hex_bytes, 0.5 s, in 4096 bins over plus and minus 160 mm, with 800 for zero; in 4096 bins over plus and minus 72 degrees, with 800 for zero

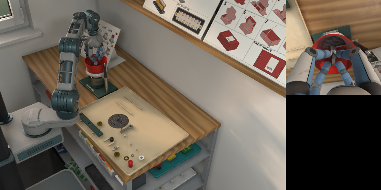R -280 1041 1654, -1 100 1, 32 -1 95, 28, tips 0 -24 158, 24 0 158, 0 24 157, -24 0 158. Base. Camera 1263, 0 63 78, 100 -1 0

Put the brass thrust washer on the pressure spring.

8018105E9800800800D34800800800800800800800800800800800800800800800
